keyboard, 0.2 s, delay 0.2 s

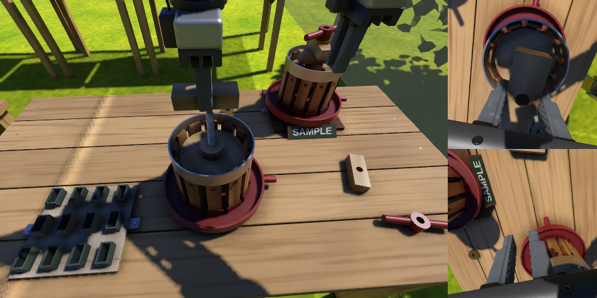R 194 176 352, 1 100 -1, 6 -1 -100, 18. L -28 193 279, 0 100 0, 6 0 -100, 36. Base. Head -3 49. Camera 465, 0 76 65, 100 0 0

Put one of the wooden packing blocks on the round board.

L> x36
